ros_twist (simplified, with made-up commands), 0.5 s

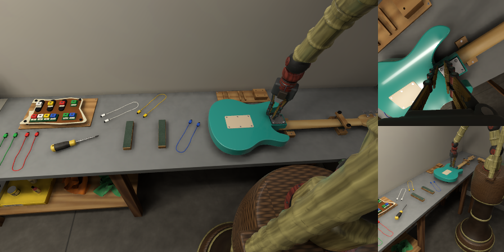R 548 -103 102, -1 0 -100, -53 -85 0, 17. Base. Camera -89 362 832, 62 -7 -78, -7 -100 3

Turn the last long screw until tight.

twist: {linear: {x: 0.000, y: -0.001, z: -0.001}, angular: {x: 0.00, y: -0.01, z: 0.10}}
gripper: {position: 0.000}
cmd_vel: {linear: {x: 0.000, y: 0.000}, angular: {z: 0.000}}
